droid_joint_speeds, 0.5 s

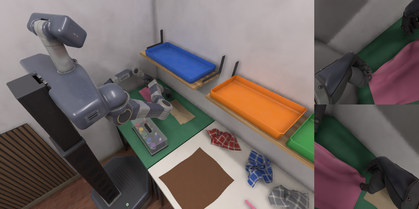R joints 1 55 -77 51 21 -58 66, 621 10 25, 0 0 -100, 100 -6 0, 42, tips 15 18 124, 21 75 126, 4 75 125, -12 75 122, -27 77 109. L joints 22 39 -31 59 25 -56 -10, 648 210 44, 1 -1 -100, -97 23 -1, 0, tips 15 -31 123, 23 -44 124, 5 -45 124, -12 -47 122, -28 -49 109. Torso joints 600. Base. Camera -118 -653 915, 50 51 -69, 67 -74 -6

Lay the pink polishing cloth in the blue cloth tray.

[-0.02, -0.02, 0.00, -0.05, -0.02, 0.05, 0.01, 0.56, 0.000, 0.000, 0.000, 0.000, 0.000, 0.000, 0.000, 0.000, 0.000, 0.000, 0.000, 0.000, 0.000, 0.000, 0.000, 0.00, 0.00, 0.00, 0.02, 0.00, -0.02, 0.00, 1.00, 0.000, 0.000, 0.000, 0.000, 0.000, 0.000, 0.000, 0.000, 0.000, 0.000, 0.000, 0.000, 0.000, 0.000, 0.000, 0.000, 0.000, 0.000, 0.000]
